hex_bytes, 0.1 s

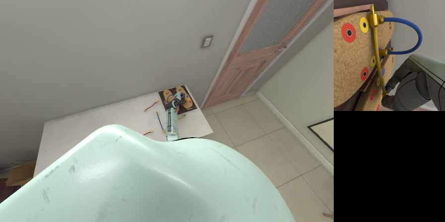R 163 841 598, 75 62 22, -27 -1 96, 0, tips 19 43 149, 24 69 151, 8 53 80, -14 49 71. Base. Head 43 60. Camera 1721, 0 87 50, 100 0 0

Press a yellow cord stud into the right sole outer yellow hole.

800800800800800800FFF8017E88007F881B8038008017ED8008077F3800800800800800
